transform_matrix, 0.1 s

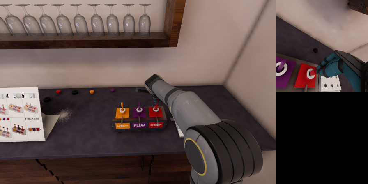R 522 37 189, 0 1 -100, 87 -50 0, 0, tips 12 34 105, 17 42 105, 3 47 105. Base. Camera 25 156 662, 78 -3 -63, -4 -100 0
matrix: 0.500 0.866 0.002 0.522 0.866 -0.500 0.012 0.037 0.012 -0.004 -1.000 0.189; gripper: 0.000; thumb: 0.012 0.034 0.105; index: 0.017 0.042 0.105; middle: 0.003 0.047 0.105
base: 0.000 0.000 0.000

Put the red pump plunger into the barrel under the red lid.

matrix: 0.500 0.866 0.002 0.522 0.866 -0.500 0.013 0.036 0.012 -0.005 -1.000 0.185; thumb: 0.011 0.039 0.103; index: 0.017 0.039 0.103; middle: 0.004 0.044 0.103
